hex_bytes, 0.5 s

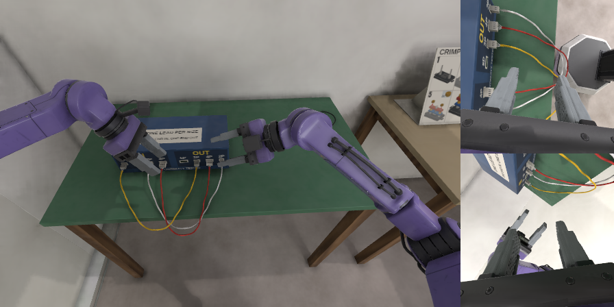R -24 393 362, -89 45 10, 26 68 -69, 51. L -191 428 358, 50 87 -2, -4 0 -100, 51. Base. Camera 611, 0 74 67, 100 0 0

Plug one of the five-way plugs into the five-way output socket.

7FA7FA8138008008007447EC8077F58008008007448A87F6730
